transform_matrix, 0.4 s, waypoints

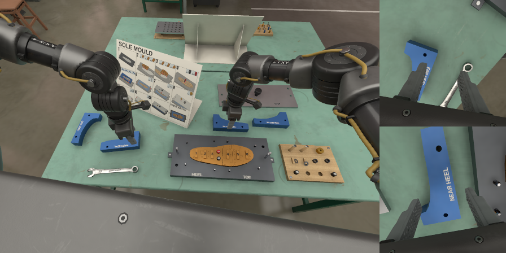R 573 -99 871, 0 -1 -100, -99 -10 1, 68. L 392 273 948, 0 0 -100, -92 -40 0, 48. Base. Head 9 59. Camera 118 11 1517, 52 8 -85, 15 -99 0
right matrix: 0.100 -0.995 -0.005 0.573 -0.995 -0.100 -0.007 -0.099 0.006 0.006 -1.000 0.871; gripper: 0.068
left matrix: 0.396 -0.918 0.001 0.392 -0.918 -0.396 -0.003 0.273 0.003 0.001 -1.000 0.948; gripper: 0.048
base: 0.000 0.000 0.000
head: 0.155 1.021

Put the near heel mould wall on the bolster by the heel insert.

right matrix: 0.100 -0.995 0.001 0.575 -0.995 -0.100 -0.007 -0.110 0.007 0.000 -1.000 0.826
left matrix: 0.396 -0.918 0.001 0.391 -0.918 -0.396 0.000 0.273 0.001 0.000 -1.000 0.948
head: 0.154 1.021
